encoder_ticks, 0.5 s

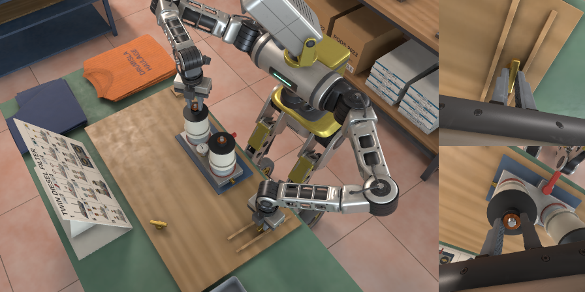R joints 123 50 -102 123 115 -90 39, 337 -173 226, 0 0 -100, -53 85 0, 27. L joints 96 54 -110 111 -92 75 -123, 407 232 44, 0 0 -100, 0 100 0, 11. Torso joints 344. Base. Camera 849 550 1262, -37 -43 -82, -74 67 -2
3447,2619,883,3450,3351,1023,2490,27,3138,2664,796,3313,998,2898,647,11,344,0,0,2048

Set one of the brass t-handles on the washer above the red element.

3438,2621,878,3457,3339,1032,2494,21,3146,2667,801,3316,1005,2907,647,0,344,0,0,2048
